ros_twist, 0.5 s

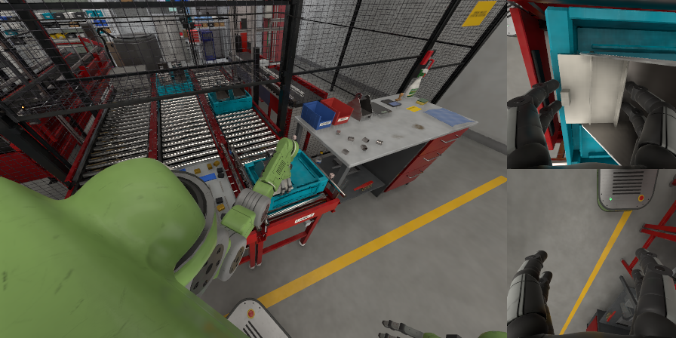R 354 -292 171, 0 0 -100, 0 100 0, 126, tips 18 -74 147, 18 74 147, -18 74 147, -18 -74 147. L 603 343 142, 2 4 -100, 42 91 5, 98, tips 18 58 147, 18 -56 146, -18 -56 147, -18 59 146. Base. Head 43 46. Camera 92 55 844, 51 48 -72, 68 -73 0

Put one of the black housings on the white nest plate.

right_twist: {linear: {x: 0.000, y: 0.000, z: 0.000}, angular: {x: 0.00, y: 0.00, z: 0.00}}
right_gripper: {position: 0.126}
right_thumb: {thumb_x: 0.000, thumb_y: 0.000, thumb_z: 0.000}
right_index: {index_x: 0.000, index_y: 0.000, index_z: 0.000}
right_middle: {middle_x: 0.000, middle_y: 0.000, middle_z: 0.000}
right_ring: {ring_x: 0.000, ring_y: 0.000, ring_z: 0.000}
left_twist: {linear: {x: 0.008, y: -0.008, z: 0.067}, angular: {x: 0.00, y: 0.00, z: 0.00}}
left_gripper: {position: 0.098}
left_thumb: {thumb_x: 0.000, thumb_y: -0.002, thumb_z: 0.000}
left_index: {index_x: 0.000, index_y: 0.000, index_z: 0.000}
left_middle: {middle_x: 0.000, middle_y: 0.000, middle_z: 0.000}
left_ring: {ring_x: 0.000, ring_y: -0.004, ring_z: 0.000}
cmd_vel: {linear: {x: 0.000, y: 0.000}, angular: {z: 0.000}}
head: {pan: 0.00, tilt: 0.00}
